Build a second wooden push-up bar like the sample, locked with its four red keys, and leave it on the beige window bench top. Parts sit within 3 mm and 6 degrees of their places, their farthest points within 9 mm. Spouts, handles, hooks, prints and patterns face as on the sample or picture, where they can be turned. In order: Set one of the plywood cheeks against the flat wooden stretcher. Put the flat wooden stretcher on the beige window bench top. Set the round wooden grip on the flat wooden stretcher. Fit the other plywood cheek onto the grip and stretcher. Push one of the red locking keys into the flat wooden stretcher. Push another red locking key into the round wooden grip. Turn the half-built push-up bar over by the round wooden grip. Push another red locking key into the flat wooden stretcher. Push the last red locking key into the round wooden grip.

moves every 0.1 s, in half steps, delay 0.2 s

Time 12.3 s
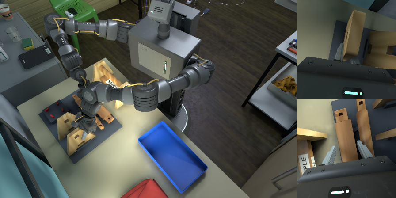C556 R425761412536587465429501430065e372680488 L414752360464587466431500573018e497677372

R500514500500500500460 L500490500
R500504500500500500460 L500480500
R502500501500500500460 L499468502
R502500501500500500490 L501462503
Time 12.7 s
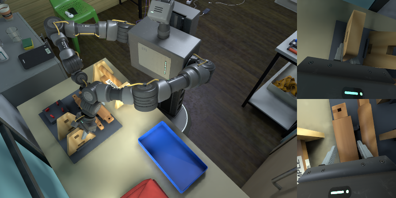C556 R425765412536587465429501430056e372683487 L414751360464587466431500573018e497676372

R502500501500500500490 L501460503
R500500500500500500490 L503462499
L511464492
R500498500 L525466486
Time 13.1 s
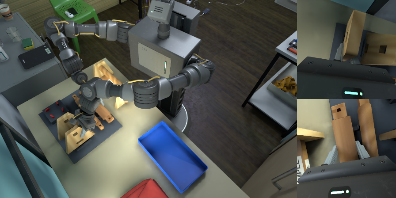C556 R426765412536587465429501430055e372683487 L414743360464587466431500573018e497672373

R502488501 L544456475e543462472
R503476499 L562452466e560456461
R503464499 L581460456
R502458496 L592478450
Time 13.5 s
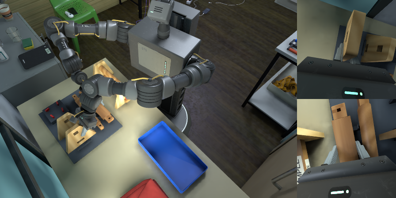C556 R425765412536587465429501430055e372682487 L418737358464587466431500573018e502667370

R505462489 L598492444
R511468474 L598498444
R519470454e518472455 L597500446
R526468435e525470437 L599498447
